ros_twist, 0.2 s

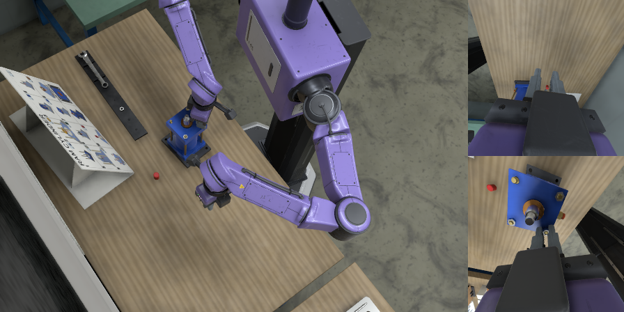R 319 46 176, 0 1 -100, -67 -74 0, 12. L 402 320 261, 0 0 -100, 98 17 0, 22. Base. Camera 667 755 1688, -24 -34 -91, -91 40 9

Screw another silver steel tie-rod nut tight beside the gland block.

right_twist: {linear: {x: -0.001, y: 0.002, z: -0.002}, angular: {x: 0.01, y: 0.01, z: 0.65}}
right_gripper: {position: 0.027}
left_twist: {linear: {x: 0.000, y: 0.000, z: 0.000}, angular: {x: 0.00, y: 0.00, z: 0.00}}
left_gripper: {position: 0.022}
cmd_vel: {linear: {x: 0.000, y: 0.000}, angular: {z: 0.00}}
